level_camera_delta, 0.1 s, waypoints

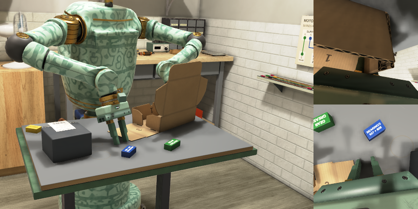R -103 423 1041, 30 92 -26, -66 0 -76, 30. L 146 415 1343, 46 79 -42, 66 1 75, 9. Base. Camera 453, 1 27 96, 100 -4 0

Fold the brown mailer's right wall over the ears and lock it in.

R500506500501500501501 L502519499497500497499 B500500499
